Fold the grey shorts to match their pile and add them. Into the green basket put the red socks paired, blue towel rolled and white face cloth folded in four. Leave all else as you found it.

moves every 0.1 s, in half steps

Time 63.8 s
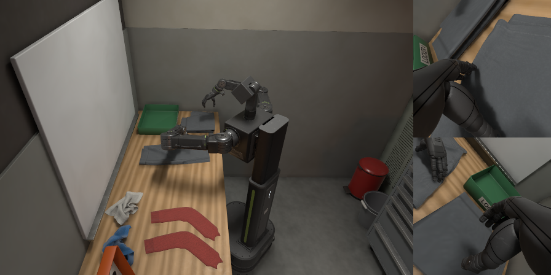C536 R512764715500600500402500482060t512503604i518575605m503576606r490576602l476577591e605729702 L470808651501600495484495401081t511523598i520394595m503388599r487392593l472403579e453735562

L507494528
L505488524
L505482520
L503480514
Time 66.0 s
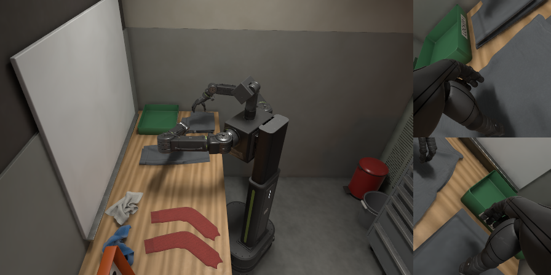C536 R492768701500600500401500486072t512497604i518581605m503581606r490582602l476582589e590731701 L465793635500600496529496404071t513502605i518419606m503418605r489418602l476417588e451727546

R450512442500504500500 L490498448502464502500
R450512438500504500500 L490500448500464502500t500501500
R450514436500504502500 L492500448500464502500
R450516436500504502500 L492500450500466500500
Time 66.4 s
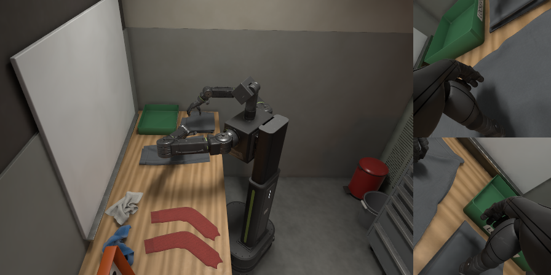C536 R483770690500600500401500489072t512497604i518581605m503581606r490582602l476582589e581730700 L463793627500600497549497413073t513503605i518418606m503418605r489418602l476417589e452729538

R451518434 L492498450502466500500
R453518434500504500500 L492498452502464500500
R455518432500504500500 L492500454502464502500e505502476
R457520434500504500500 L492500458500464502500e503500480
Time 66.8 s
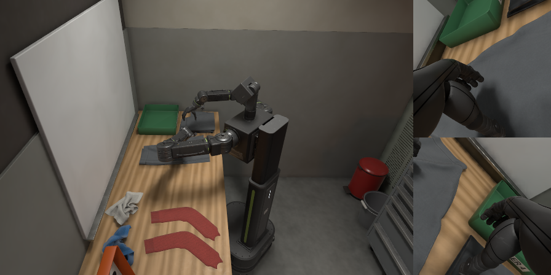C536 R475773679501600500400501491072t512497604i518581605m503581606r490582602l476582589e572732697 L461793619500600498566499425073t513503605i518418606m503418605r489418602l476417589e453730532

R457524434500504502500 L494500462500464502500e502500488
R458526438500504502500 L495500466502464500500
R460528440500504502500 L497498468502464500500
R464530443500504500500 L497498472502464502500
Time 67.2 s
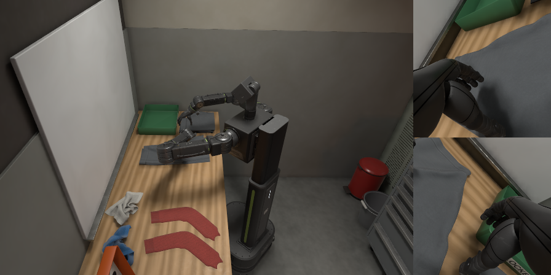C536 R467778669500600500400500493072t512497604i518581605m503581606r490582602l476582589e564733693 L460793613500600500580500440073t513503605i518418606m503418605r489418602l476417589e454731529

R466532445 L499498476500464502500e498496512
R470536451500504500500 L501500482500466502500e495488522
R472540455 L501504486500468500500e493474528
R474554459 L502516490500474500500e493480528
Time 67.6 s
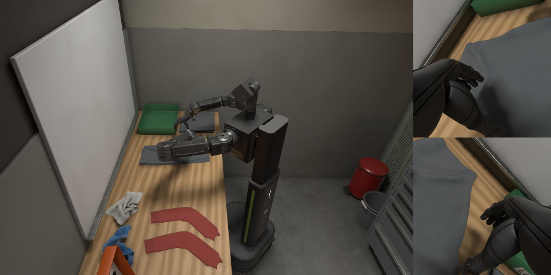C536 R462785661501600500400501495072t512497604i518581605m503581606r490582602l476582589e556737689 L460793610500600500590500457073t513503605i518418606m503418605r489418602l476417589e453729531

R477568463 L502530492500478500500e495490532
R481582467 L502542494500484500500e497504532
R485584473 L502548496500486500500e497510532
R489574480 L502544498500490500500e497514524
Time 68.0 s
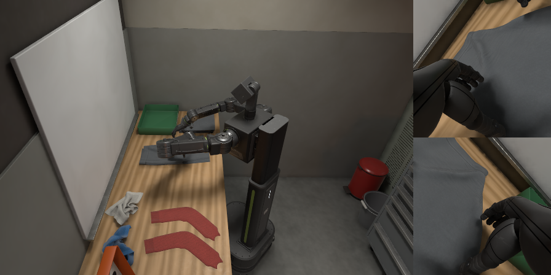C536 R458798655501600500400501496072t512497604i518581605m503581606r490582602l476582589e551743684 L459801609500600500594500467073t513503605i518418606m503418605r489418602l476417589e452728536

R493558486 L502534498500492500500e499510524
R496532492 L502520500
hold
hold
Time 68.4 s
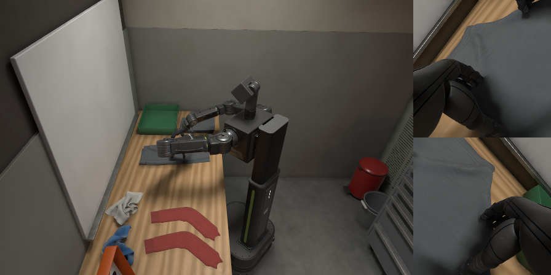C536 R457804654500600500400500495072t512497604i518581605m503581606r490582602l476582589e550747681 L459804609500600500595500469073t513503605i518418606m503418605r489418602l476417589e452730539

R504500500
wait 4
R504498500 L504498500
L504498502
hold
hold
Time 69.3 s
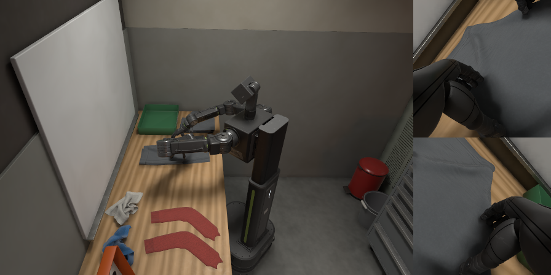C536 R457804654500600500400500496072t512497604i518581605m503581606r490582602l476582589e550747681 L460804609500600500595500469073t513503605i518418606m503418605r489418602l476417589e452730539

hold
R502504502 L504504502
R504508502 L504510504500502502500
R504514504 L504514508500504502500
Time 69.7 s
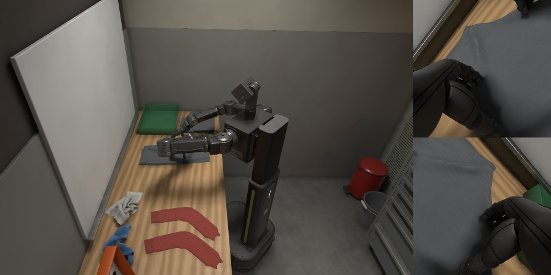C536 R457805654500600500400500496072t512497604i518581605m503581606r490582602l476582589e550747681 L460805609500600500595500468073t513503605i518418606m503418605r489418602l476417589e452730539

R504514504 L502514508500504500500
R502510502 L502510506
R502504500
hold
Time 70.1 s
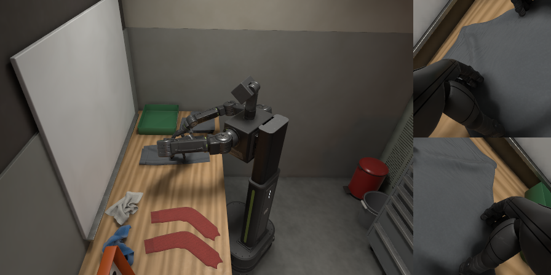C536 R457807655500600500400500495072t512497604i518581605m503581606r490582602l476582589e550749681 L460807610500600500594500467073t513503605i518418606m503418605r489418602l476417589e452731541

Lt500499500r500502500l500502501
Lt500494501i500502500m500502500r500505500l500504502
Lt500488501i500505501m500503500
R502500500 L504500500t500487501i500506501m500504500l500503501
R502502500 L504504500t500493500i500504500r500502500
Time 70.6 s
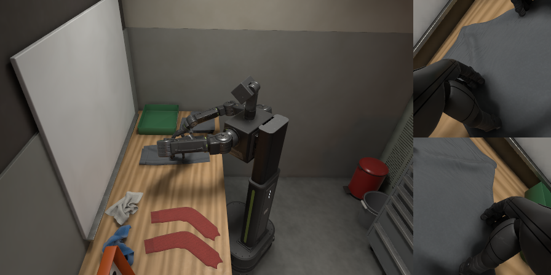C536 R457807655500600500400500496072t512497604i518581605m503581606r490582602l476582589e550749681 L460807610500600500594500467057t513492606i518423607m503422605r489423602l476422591e452731541

R502504500 L502506500t500500499i500501500r500503500l500502501
R504506500 L502506500t500503499i500500499m500501500r500503500l500502501
R504508500 L502506500m500502500r500504500l501504501
R504508500 L502508500i500501499m500503500r500504500l501504501
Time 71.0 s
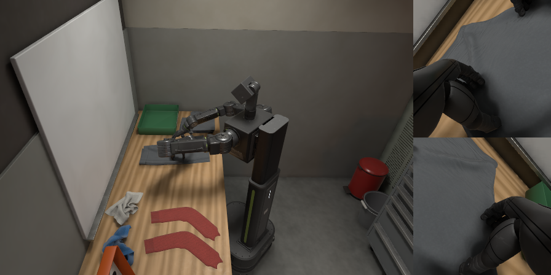C536 R457808655500600500400500495072t512497604i518581605m503582605r490582602l476582589e550749680 L460808611500600500594500467057t513493605i518424606m503422605r489427602l477426592e452732541

L502508500l500503500
R502506500 Lm500503500r500503500l500502500
Li500501500m500503500l500502500
Lm500504500r500502500
hold
Rt500501500m501500500
Ll500501500
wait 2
Rt500506500i500495500m500494500r500495500l500496502 Lt501492499i500506500m500505500
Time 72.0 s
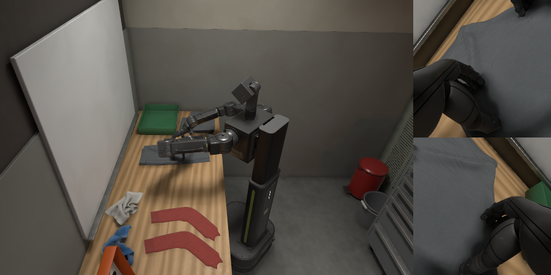C536 R457808655500600500400500496072t512497604i518581605m504582605r490582602l476582589e550749680 L460808611499600500594501467057t512493605i518425605m503424605r489431602l477430592e452732541

R502506500 Lt502477497i500513500m501509500
Rt500506500i500494500r500495500l500496502 Lt503462490i500521498m501514499r500501500
Rt500507500i500494500m500494500r500495500l500496502 Lt504462487i499524496m500516498r500505500l500504500
Rt500507500i500494500m500494501r500495500l500495501 Lt503472487i499523494m500517497r500510500l500509500
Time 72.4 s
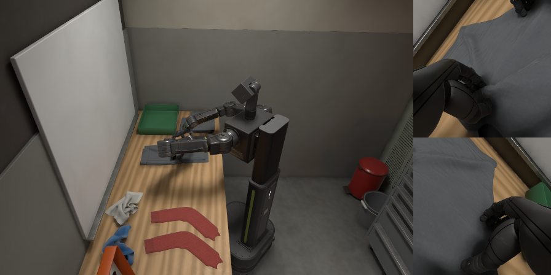C536 R457808655500600500400500495063t512501604i518576605m504577604r490576602l476577591e550749680 L460808611499600500594501467011t515462598i518441604m504436604r490433602l477431592e452732541

R504506500t500507500i500494500m500494501r500495500l500495501 Lt502484492i499520494m500515497r500512500l500512500
Rt500507501i500494501m500495501r500495500l500497500 Li500518494m500512498r500511500l500510500
Rt500507500i500494500m500495500r500495500l500499499 L504506498t501488494i500518494m500511498r500508500l500507500
Ri499494500m500495500r500495500l500501499 Lt501486493i500519494m501511498r500506500l500505500
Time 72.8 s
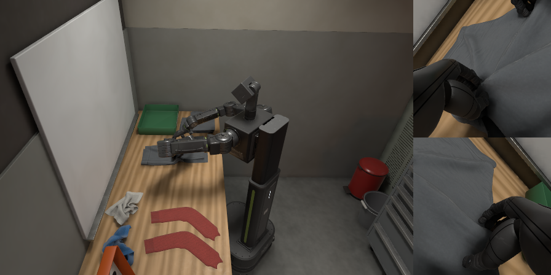C536 R457808655500600500400500495054t512505604i518571605m504572605r490570602l478568593e550749680 L460808611499600500594501467000t516457597i517445604m503445604r489445602l477444592e452732541

R504506502m500495500r500495500l499502498 Lt501485492m501511497r500505500l500504500
Rt500506500i499495500m500495500r500495500 Lt501484491i499520493m501511497r500505500l500504500
Rt500506500i500495500r500495500 L504506498t501483490i499521492m500512496l500503500
Rt501506500i500495500m500496500r500495500l500498499 Lt501482489r500504499l500503500
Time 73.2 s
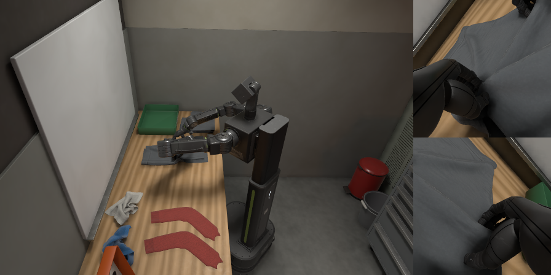C536 R457808655500600500400500495046t512509604i518568605m504568605r490564602l477570592e550749680 L459808611499600501594501467000t516457598i517446605m503447605r489449603l477449592e452732541

Ri500495500m500496500r499495500l500495500 Li500522491m500513495r500504499
Rt500506500i500495500m500496500r499495500l500494500 Lt502481488l500502500
Ri499495500m499496500r500495500l500494500 Li499523491m501513495r500504499
Ri499495500m499496500r500494500l500494500 Ll500502500
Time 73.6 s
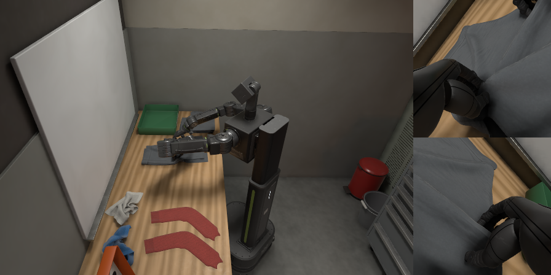C536 R457808655500600500400500495040t512512604i518564605m504564605r489558602l477563592e550749680 L459808611499600500594501467000t517457598i519446605m503448605r489452603l477451592e452732541

Rt500505500i499495500m500496500r500494500l500494500 Lt501480487i498523490
Rt500505500i500495500m500496501r500494500l500495500 Li496523490m501513495r501502500
Rt500505500i500494500m500496501r500494500l500495500 L504506500r501502500l500501500
Rt500506500i500494500m500496500r500494499l500495500
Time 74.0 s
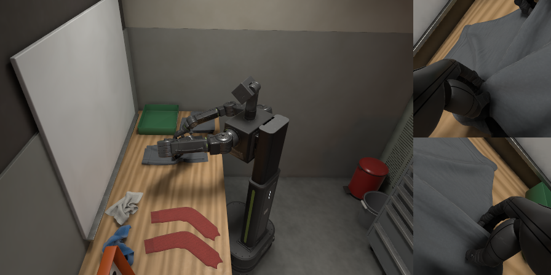C536 R457808655500600500400500495034t512514604i518560606m503560605r489551603l477557592e550749680 L460808611499600500594501467000t517457599i519447606m503449605r490454603l477453592e452732541

Rt500506500i500494500m500495500r500493499l500495500 Lt501479486i497524489r500502500
Rt500506500i500493500m500495500r500494499l500495500 Ll500501500
Rt500507500i500493500m500495500r500494500l500495500
Rt500508500i500492499m500495500r500494500l500495500 Lm500513494r500502499
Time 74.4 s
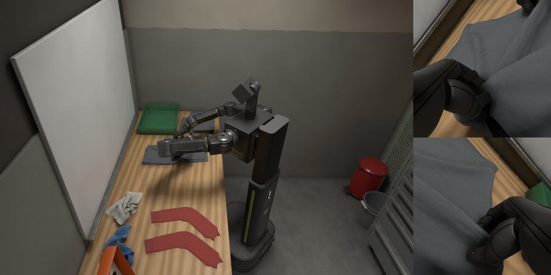C536 R457808655500600500400500495025t512517605i518555606m503554605r489545602l477550592e550749680 L460808611499600500594501467000t518457599i520447606m504450605r489454603l476454592e452732541

Rt500508499i500492499m500495500r501494500l500495500 Lt500478486
R504506500t500509499i500492499m500495500r501495499l500495500
Rt500504499i499493499m500495500l500495500 L504506498
Ri499493499m500495500l501495500 Li496525489
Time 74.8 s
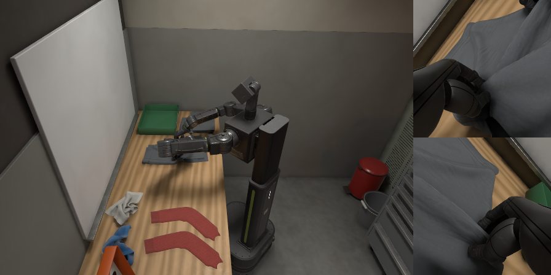C536 R457808655500600500400500495015t512521605i518548606m503548605r490540602l476544592e550749680 L460808611499600500594501467000t518457599i520447606m502450605r489455602l476454592e452732541

R502506502i500493499m500495500l501496500 Ll500501500
Ri500493499m500495500r500499500 Lr500502500
Ri500493499m500494500 Lt501477485
Rt500505499m500499499
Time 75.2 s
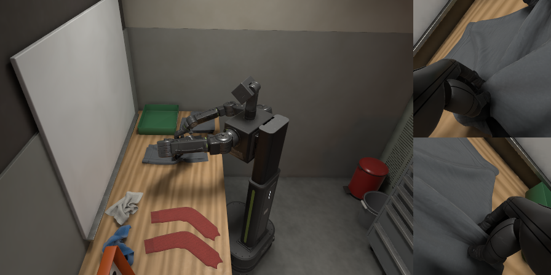C536 R457808655500600500400500495011t512519605i518543606m503544606r490539602l477540592e550749680 L460808611499600500594501467000t517457599i520447606m502450605r489455603l476455592e452732541

Rt502520495i499491496m500495497 Lm502513494
Rt504534487i498484493m501492495
Rt506542478i497479488m501488493
L504506500
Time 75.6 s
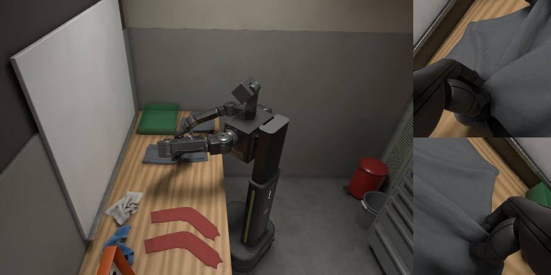C536 R457808655500600500400500495005t512525604i518541605m504544605r489540603l477540592e550749680 L460808610499600500594501467000t518457599i520447606m504450606r489456603l476455592e452732541

Rt506540478i497478487m500487493r501494497
Rt506539479
R504506500i497477487m500486493
Rr502494497
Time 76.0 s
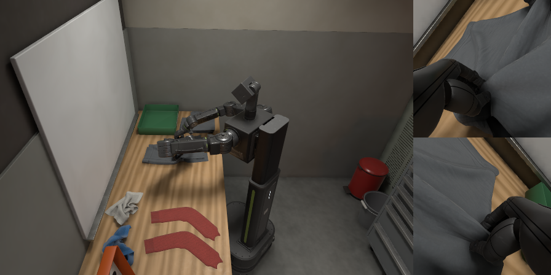C536 R457808655500600500400500495005t512526604i518542605m504544606r488539602l477540592e550749680 L460808611499600500594501467000t518457599i520447606m504450606r489456603l476455592e452732541

hold
R504506502t506540478i497476486
Rm502486493
hold
hold
hold
hold
hold
L502504500
L502506500
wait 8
Li496526488
hold
hold
hold
hold
R504498502500502502500 L504498498500500502500
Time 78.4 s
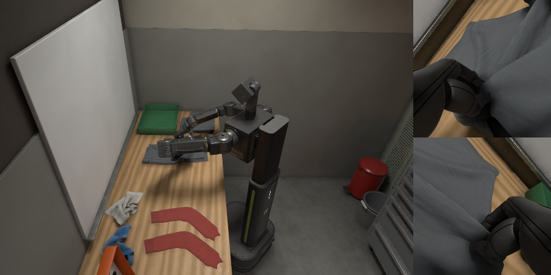C536 R457808655500600500400500495004t513526604i518542606m503543606r489538602l477540592e550749680 L460808611499600500594501467000t518457600i519446606m504450606r489456603l476455592e452732541

R506490502500504504500 L504490498500502504500
R506478502500504508500 L504478500500502508500e498476512
R508468500500504510500 L504468500498502510500e495454524
R508460500500504512500 L506460500498502512500e498434538
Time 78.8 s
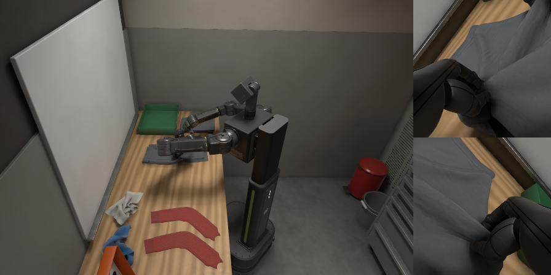C536 R457805655496600500400496497004t513526604i518542606m503543607r489538602l477540592e552749682 L460805611496600500594504466000t517457600i518446606m505451605r489456603l476455592e452729542

R508458500500506512500 L506458498498502512500t501477484e500426538
R506456500500506512500 L506456500500502512500e504426538
R506458500500506512500 L504458498500502512500e508430538
R506462500500506512500 L504462500500502512500e510436538
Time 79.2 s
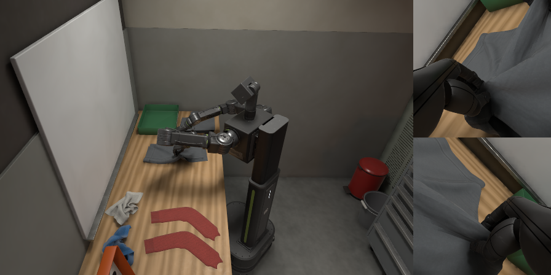C536 R458798655489599500401489500004t513526604i518543606m503543607r489538602l477540592e555747685 L460798611489599500593510465000t517457600i518446606m505451605r489457603l476455592e452717548

R506466500500504512500 L504466500498502510500e511440532
R506472500500504510500i496475486 L504470500498502508500e509452522
R506478500m501485491 L502478498498502506500e509466518
R504486498 L502486498e506480510
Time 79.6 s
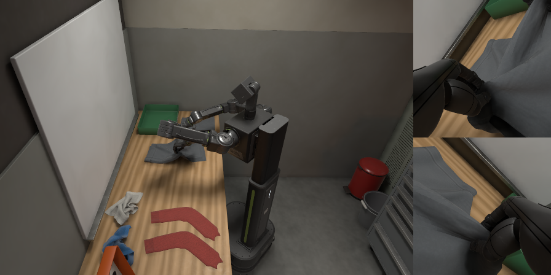C536 R458793655483599500401483503004t513526604i519543606m503543607r489538602l477540592e557747686 L460793611484599499592515463000t517457600i518446606m505451605r489457603l476455592e454708552

Rt506540478
hold
hold
Rm501484491
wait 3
R504494500t506541477 L502494500
